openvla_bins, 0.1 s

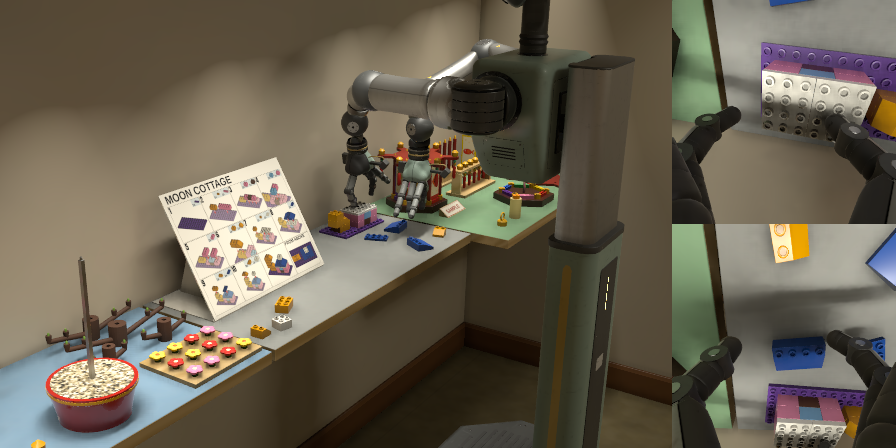R 229 -45 2505, -1 95 31, -43 28 -86, 72, tips 0 -46 145, 23 103 129, 0 44 147, -23 101 131. L 77 -79 2567, 11 88 47, -58 44 -69, 70, tips 0 44 143, 23 -102 129, 0 -44 147, -23 -98 133. Base. Camera 1603, 0 -95 -32

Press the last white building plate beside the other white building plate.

128 128 128 128 128 128 147 128 128 128 128 128 128 128 128 128 128 128 128 127 122 126 128 128 128 147 128 128 128 128 128 128 128 128 128 128 128 128 128 128 128
